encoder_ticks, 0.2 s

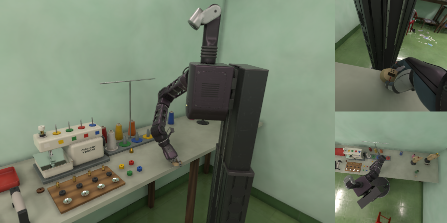R joints 46 50 -109 115 72 -60 -43, 148 -169 13, -26 -43 -86, -51 82 -26, 14, tips 14 34 103, 18 84 105, 6 37 52, -8 36 47, -18 35 43. Torso joints 762. Base. Camera 189 867 625, 2 -95 -30, -100 -3 5
2567,2617,806,3356,2867,1366,1563,14,14,34,103,18,84,105,6,37,52,-8,36,47,-18,35,43,762,0,0,2048

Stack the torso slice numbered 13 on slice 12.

2575,2627,808,3375,2867,1357,1571,0,14,42,101,18,79,106,5,37,52,-8,37,47,-18,34,44,762,0,0,2048
